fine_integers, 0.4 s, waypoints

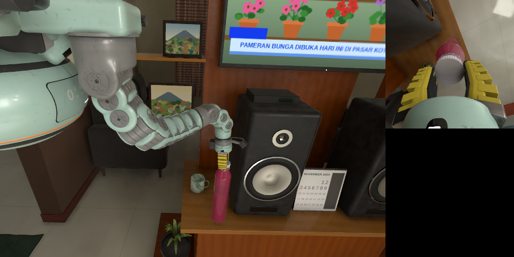R 591 254 337, 12 -2 -99, -28 -96 -1, 44. Camera 433 -477 844, 2 90 -43, 100 -1 4
59138,25392,33691,30975,-4389,1971,4449

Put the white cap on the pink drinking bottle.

59123,25434,33330,30981,-4390,2082,3509
